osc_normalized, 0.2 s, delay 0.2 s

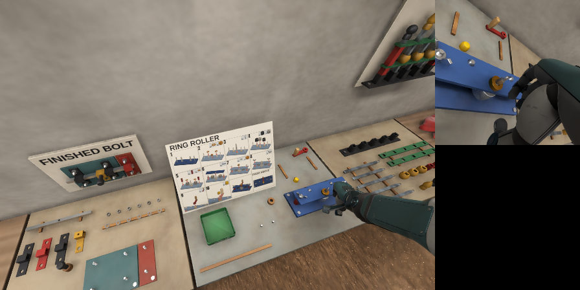R 490 343 105, 14 -9 -99, 64 77 2, 23, tips 16 19 107, 17 70 108, 7 44 74. Base. Head 66 49. Camera -28 244 773, 27 60 -76, 91 -41 0

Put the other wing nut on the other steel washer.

[0.240, -0.109, -0.080, 0.038, 0.001, -0.144, 0.65, 0.000, 0.000, 0.000, 0.000, 0.000, 0.000, 0.000, 0.000, 0.000, 0.000, 0.000, 0.000, 0.000, 0.000]
